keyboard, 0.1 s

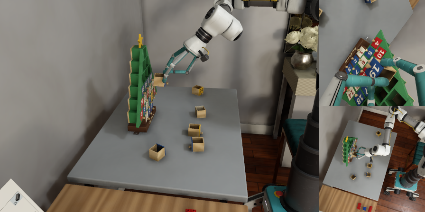R 15 409 1004, -62 78 6, -78 -63 6, 44, tips 0 30 179, 25 12 201, -26 13 202. Camera 653, -2 47 88, 100 5 0

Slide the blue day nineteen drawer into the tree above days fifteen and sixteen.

> a6 w4 x15
